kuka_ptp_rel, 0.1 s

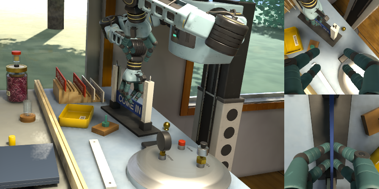R joints 69 34 -99 128 62 -85 88, 298 -60 94, 4 0 -100, 99 16 4, 0, tips 19 -7 130, 19 8 131, -19 8 130, -19 -8 130. L joints 88 57 -72 114 -60 97 -158, 363 148 332, -27 -32 -91, -76 66 0, 43, tips 18 30 131, 19 -30 131, -19 -30 131, -19 30 131. Torso joints 734. Base. Camera 825 1220 556, -39 -87 -30, -92 39 8

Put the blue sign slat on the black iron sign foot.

R: PTP_REL {A1 0.09, A2 0.02, A3 0.11, A4 0.10, A5 0.15, A6 -0.10, A7 0.02}
R: SET_thumb({thumb_x 0.0, thumb_y -3.2, thumb_z 0.1})
R: SET_index({index_x 0.0, index_y 1.2, index_z 0.1})
R: SET_middle({middle_x 0.0, middle_y 1.2, middle_z 0.1})
R: SET_ring({ring_x 0.0, ring_y -2.2, ring_z -0.9})
L: GRIP(43.5)
